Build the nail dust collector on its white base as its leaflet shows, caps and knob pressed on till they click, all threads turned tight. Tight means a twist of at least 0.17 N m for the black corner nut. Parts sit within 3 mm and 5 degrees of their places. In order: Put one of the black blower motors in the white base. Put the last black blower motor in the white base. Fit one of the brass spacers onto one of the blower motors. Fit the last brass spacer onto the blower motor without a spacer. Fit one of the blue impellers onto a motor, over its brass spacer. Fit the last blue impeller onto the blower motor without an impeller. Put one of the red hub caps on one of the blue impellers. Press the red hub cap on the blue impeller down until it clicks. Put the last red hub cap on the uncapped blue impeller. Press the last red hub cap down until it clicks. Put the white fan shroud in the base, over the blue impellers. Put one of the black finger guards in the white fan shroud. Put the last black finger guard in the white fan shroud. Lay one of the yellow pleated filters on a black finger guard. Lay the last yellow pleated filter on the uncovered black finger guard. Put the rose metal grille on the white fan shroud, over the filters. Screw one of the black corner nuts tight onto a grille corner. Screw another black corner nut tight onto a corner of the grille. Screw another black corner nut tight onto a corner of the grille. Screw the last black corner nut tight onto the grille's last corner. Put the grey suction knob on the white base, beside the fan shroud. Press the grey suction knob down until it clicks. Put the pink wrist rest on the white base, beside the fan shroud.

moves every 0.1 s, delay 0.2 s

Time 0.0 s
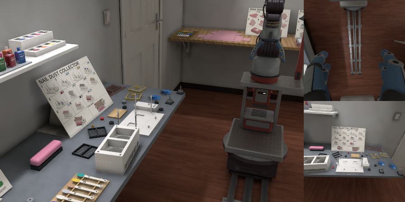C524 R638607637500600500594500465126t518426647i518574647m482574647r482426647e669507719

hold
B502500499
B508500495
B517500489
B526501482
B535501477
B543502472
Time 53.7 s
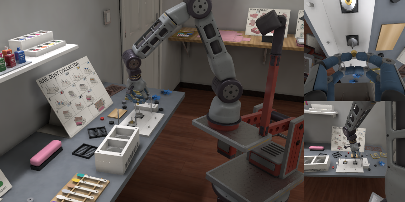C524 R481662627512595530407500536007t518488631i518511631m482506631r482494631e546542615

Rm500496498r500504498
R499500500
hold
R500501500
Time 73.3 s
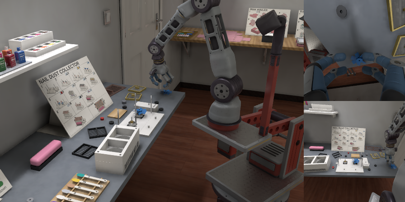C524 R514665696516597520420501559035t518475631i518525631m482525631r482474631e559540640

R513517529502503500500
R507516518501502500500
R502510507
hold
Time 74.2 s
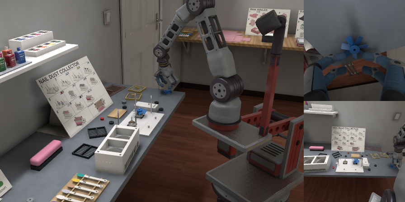C524 R521674712517597520424500565035t518475631i518525631m482525631r482474631e555545653

R500506500
R501506501500502500500
R501505501500502500500
R501506501500502500500
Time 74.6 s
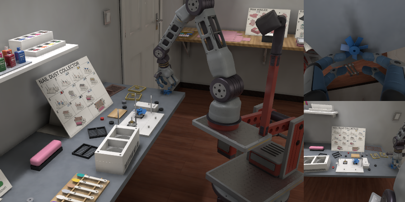C524 R521676712517597520424500565035t518475631i518525631m482525631r482474631e554545654

R500506500
R500507500
R500506500
R500506500
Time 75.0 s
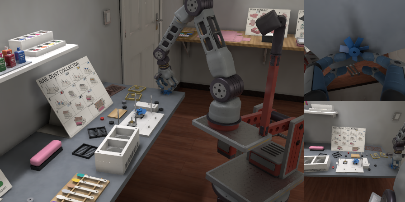C524 R521678712518597519426500567035t518475631i518525631m482525631r482474631e553546655

R500505500
R500505500
hold
R500500500
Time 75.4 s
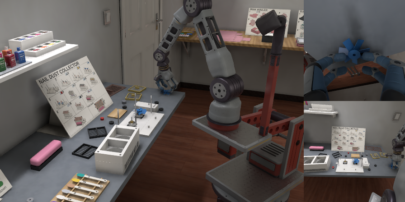C524 R521680712517597519426500567035t518475631i518525631m482525631r482474631e552547656

hold
Rt500499500
hold
hold
hold
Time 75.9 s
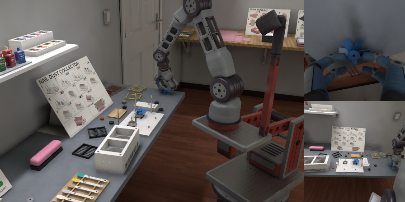C524 R521680712517597519426500567035t518475630i518525631m482525631r482474631e552547656

hold
Rt500501500i500499500m500499500r500501500
Rt500505500i500495500m500495500r500504500
Ri500495500r500505500
Rt500504500i500495500m500495500r500505500
Ri500495500m500495500r500505500
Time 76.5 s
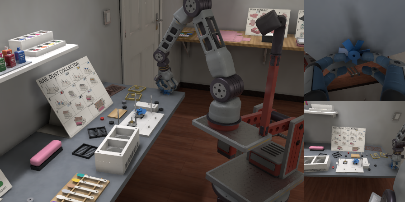C524 R521680712517597519426500567032t518476630i518524631m482524631r482476630e552547656

R500501500t500502500i500495500m500495500r500505500
Rt500498500i500498500m500495500r500505500
Ri500500499m500495500r500505500
Rt500498500m500495500r500505500
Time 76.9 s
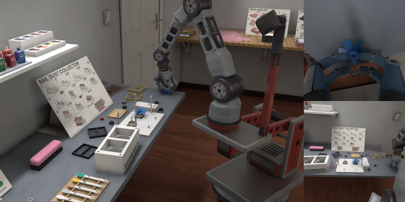C524 R521680712517597519426500567024t518479631i518519631m482518631r482482630e552547656

Ri500501500m500495500r500505500
R500501500m500495500r500505500
Rm500495500r500505500
R500502500m500495500r500505500
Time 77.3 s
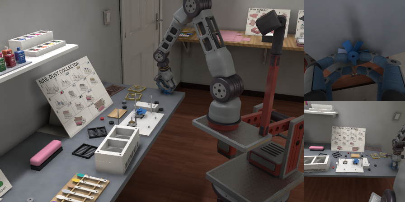C524 R521681712517597519426500567025t518478630i518519630m482512631r482488631e552548657

R501501500m500495500r500505500
Rt500504500i500498500m500498499r500501499
Rt500506499i500495498m500496496r500504496
R500501500
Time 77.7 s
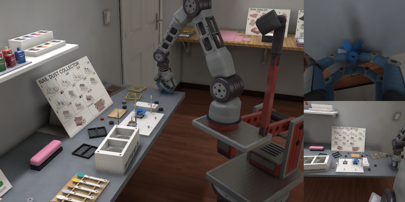C524 R521681712517597519426500567025t518478630i518519630m482507631r482493631e552548657

Rt500506499i500493498m500495497r500505497
hold
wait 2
R499493499
R498484496
